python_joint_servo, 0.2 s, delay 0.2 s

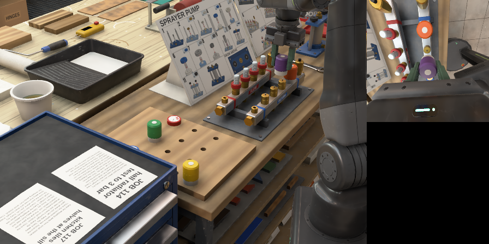R joints 59 26 80 0 74 -127, 251 -445 164, 0 0 -100, -93 38 0, 41. Torso joints 408. Base. Camera 230 1045 846, 19 -83 -53, -97 -22 0
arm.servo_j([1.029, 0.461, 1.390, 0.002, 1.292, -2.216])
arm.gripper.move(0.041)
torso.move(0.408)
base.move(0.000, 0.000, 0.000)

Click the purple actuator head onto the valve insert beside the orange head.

arm.servo_j([1.062, 0.515, 1.375, -0.003, 1.248, -2.247])
arm.gripper.move(0.033)
